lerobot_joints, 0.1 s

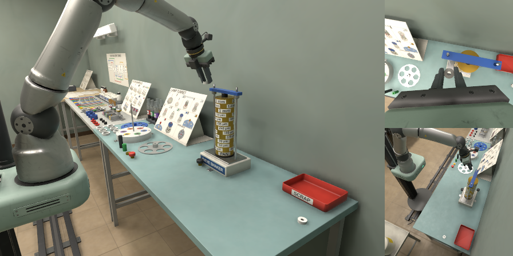R joints 33 29 50 89 -26 45 6, 663 57 383, 45 13 -88, 28 -96 0, 24. Torso joints 579. Base. Camera 44 -810 500, 51 81 -29, 84 -54 -3
{"j1.pos": 32.8, "j2.pos": 28.6, "j3.pos": 50.4, "j4.pos": 89.1, "j5.pos": -25.7, "j6.pos": 45.3, "j7.pos": 6.1, "grip.pos": 21, "t1.pos": 579.2, "forward.pos": 0.0, "left.pos": 0.0, "turn_left.pos": 0.0}

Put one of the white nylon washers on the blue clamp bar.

{"j1.pos": 29.8, "j2.pos": 29.5, "j3.pos": 49.5, "j4.pos": 86.2, "j5.pos": -26.5, "j6.pos": 46.9, "j7.pos": 7.5, "grip.pos": 0, "t1.pos": 579.2, "forward.pos": 0.0, "left.pos": 0.0, "turn_left.pos": 0.0}
